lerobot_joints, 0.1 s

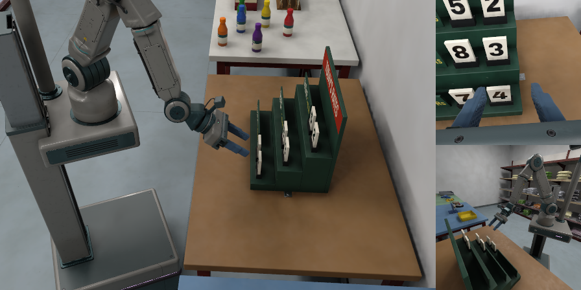R joints 58 26 4 135 141 39 12, 432 -364 166, 75 -34 -56, -40 -92 2, 60. Torso joints 533. Base. Camera 38 -1204 1017, 26 69 -68, 94 -35 0
{"j1.pos": 58.2, "j2.pos": 26.0, "j3.pos": 4.0, "j4.pos": 134.7, "j5.pos": 140.8, "j6.pos": 39.0, "j7.pos": 11.6, "grip.pos": 54, "t1.pos": 532.9, "forward.pos": 0.0, "left.pos": 0.0, "turn_left.pos": 0.0}

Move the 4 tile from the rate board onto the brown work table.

{"j1.pos": 55.4, "j2.pos": 29.4, "j3.pos": 3.6, "j4.pos": 134.0, "j5.pos": 144.8, "j6.pos": 40.0, "j7.pos": 9.3, "grip.pos": 54, "t1.pos": 533.0, "forward.pos": 0.0, "left.pos": 0.0, "turn_left.pos": 0.0}
